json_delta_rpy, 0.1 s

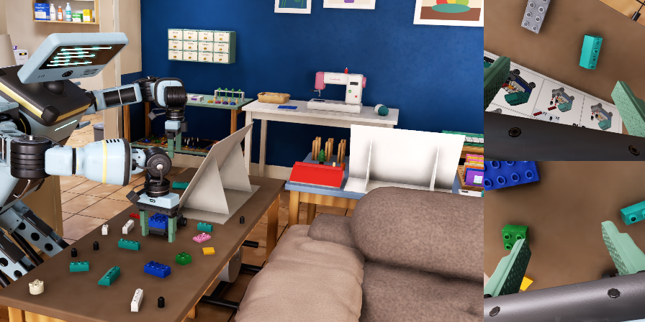R 608 -383 72, 1 1 -100, -94 34 -1, 77. L 529 151 167, 0 0 -100, 0 100 0, 110. Base. Camera 946 -1623 655, -9 96 -28, 99 10 4

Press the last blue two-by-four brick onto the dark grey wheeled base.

{"right": {"position": {"x": 3.4, "y": -20.4, "z": -2.7}, "rotation": {"roll": 0.3, "pitch": 0.2, "yaw": -1.0}}}
